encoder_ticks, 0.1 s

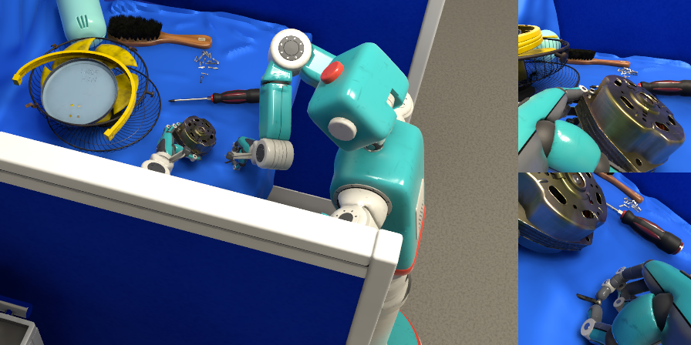R joints 119 15 -118 125 -113 99 8, 351 -57 2, 41 16 -90, 36 -93 0, 2, tips 11 21 72, 13 36 73, 4 29 44, -7 28 39, -14 27 36. L joints 73 4 -29 44 94 -78 -11, 445 -48 41, -53 -65 -54, -71 69 -14, 63, tips 10 12 79, 14 -75 79, 3 -75 81, -9 -73 79, -19 -67 69. Torso joints 164. Camera 67 981 1457, 12 -57 -81, -96 -27 4
3407,2220,707,3474,765,3174,2139,2,11,21,72,13,36,73,4,29,44,-7,28,39,-14,27,36,2883,2090,1716,2554,3116,1164,1926,63,10,12,79,14,-75,79,3,-75,81,-9,-73,79,-19,-67,69,164

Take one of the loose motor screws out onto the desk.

3407,2220,707,3473,765,3174,2139,12,11,14,72,12,45,73,4,29,46,-7,27,41,-14,27,37,2883,2090,1716,2554,3116,1163,1927,62,9,8,80,12,-70,81,3,-70,81,-7,-69,80,-19,-67,69,164
